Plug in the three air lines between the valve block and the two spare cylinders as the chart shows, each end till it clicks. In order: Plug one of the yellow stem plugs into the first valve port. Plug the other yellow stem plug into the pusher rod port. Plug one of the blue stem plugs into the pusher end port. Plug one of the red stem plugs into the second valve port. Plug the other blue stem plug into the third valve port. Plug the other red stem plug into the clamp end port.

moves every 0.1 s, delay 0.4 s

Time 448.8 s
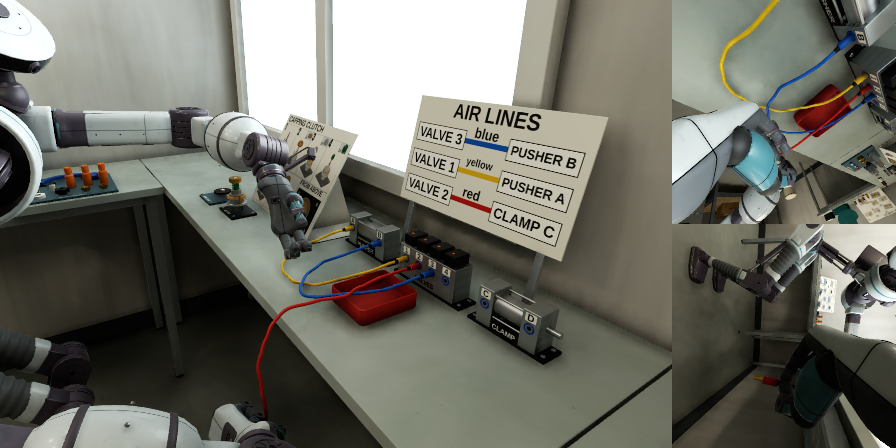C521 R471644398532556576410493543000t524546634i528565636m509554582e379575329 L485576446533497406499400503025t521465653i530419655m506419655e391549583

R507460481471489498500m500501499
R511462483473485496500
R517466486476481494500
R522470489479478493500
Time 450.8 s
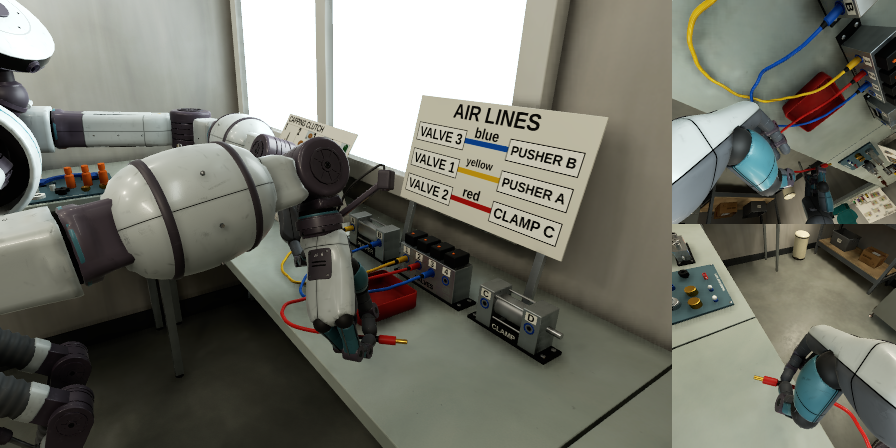C521 R516589383542588524479534408000t524546634i528565636m509556578e403544335 L492575435533497406499400503025t521465653i530419655m506419655e396549573

R544505526502474497500 L509500485e505496482
R536510521500481501500 L508500487e504496484
R525516515498489505500e527490524 L506500491
R516517509496496508500 L504499493
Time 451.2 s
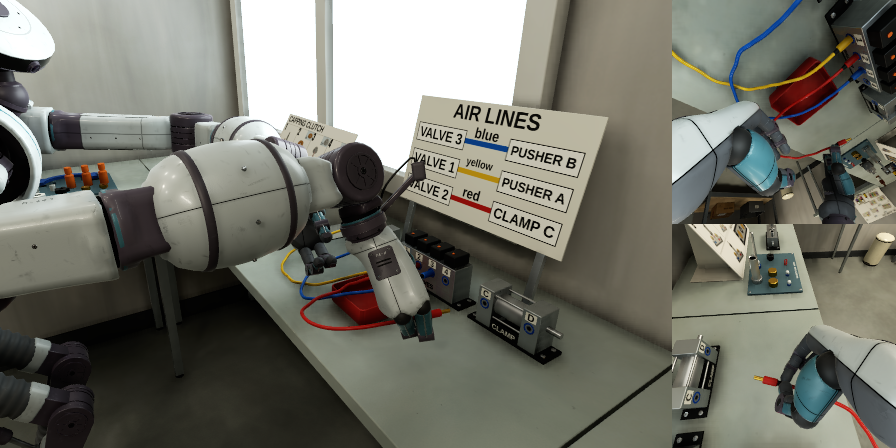C521 R536590398531584545523539411000t525546634i528565636m509556578e411538341 L498575426533497406499400503025t521465653i530419655m506419655e400550562

R508513503496499506500 L503500497
R503504501 L501499498
hold
hold
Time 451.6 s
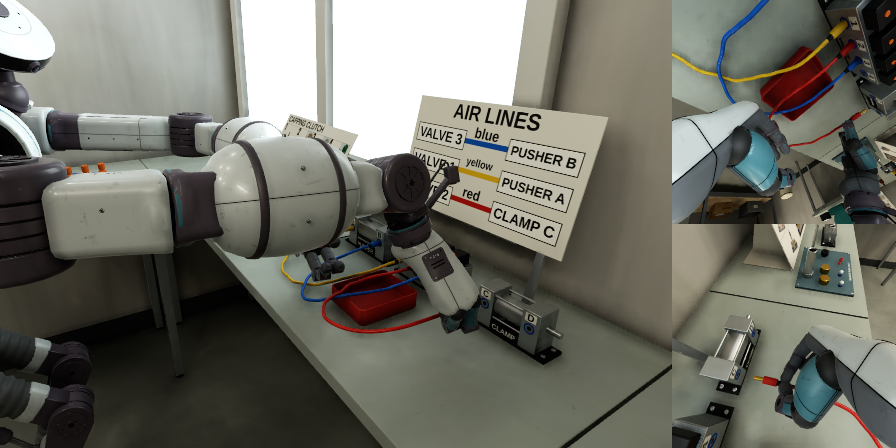C521 R548594407518584551542540419000t525546634i528565636m509556578e422532351 L500575421533497406499400503025t521465653i530419655m506419655e402549555

hold
hold
hold
L500501501
